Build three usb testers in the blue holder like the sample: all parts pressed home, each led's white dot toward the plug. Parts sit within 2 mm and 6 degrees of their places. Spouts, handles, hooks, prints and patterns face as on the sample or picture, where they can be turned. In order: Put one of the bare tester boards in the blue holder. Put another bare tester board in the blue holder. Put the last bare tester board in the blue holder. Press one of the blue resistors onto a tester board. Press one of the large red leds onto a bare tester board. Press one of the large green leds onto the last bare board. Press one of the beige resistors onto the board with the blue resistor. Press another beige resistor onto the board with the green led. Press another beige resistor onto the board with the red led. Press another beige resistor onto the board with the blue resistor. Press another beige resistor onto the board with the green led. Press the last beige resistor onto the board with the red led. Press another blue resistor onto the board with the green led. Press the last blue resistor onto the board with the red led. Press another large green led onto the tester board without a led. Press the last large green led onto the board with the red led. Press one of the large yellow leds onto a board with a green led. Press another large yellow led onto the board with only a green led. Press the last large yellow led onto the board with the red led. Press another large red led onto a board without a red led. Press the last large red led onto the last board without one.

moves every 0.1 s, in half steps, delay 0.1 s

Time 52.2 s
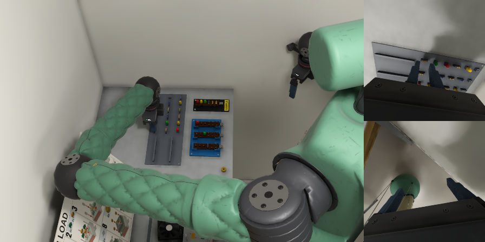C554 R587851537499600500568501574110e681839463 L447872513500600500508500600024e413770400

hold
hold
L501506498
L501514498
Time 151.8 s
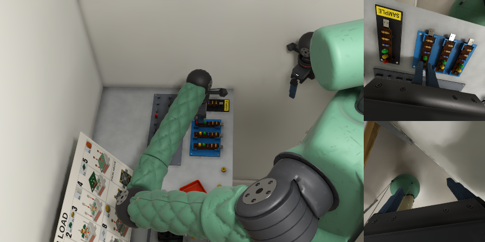C554 R587851537499600500568501574110e680839463 L492870517500600499492499400009e445816400

L500512498502498500500
L501512496
L501510496
L500508498
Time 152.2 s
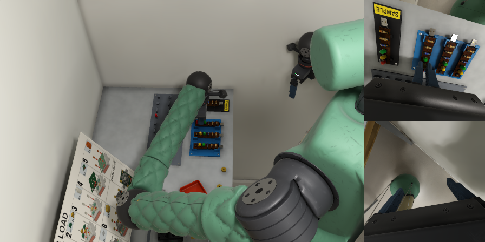C554 R587851537499600500568501574110e680839463 L492872517501600500493500400009e445817399

L500506498
hold
hold
L499510496
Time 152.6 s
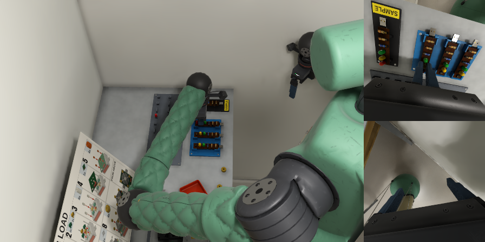C554 R587851537499600500568501574110e680839463 L492873517500600500493500400009e446817399

L499518496
L499518496
L499516496
L499508496
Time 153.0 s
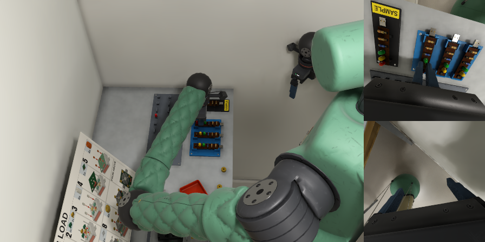C554 R587851537499600500568501574110e680839464 L492874517500600501493501400009e446818400

L499502496
L499500496
hold
L501500496500500502500
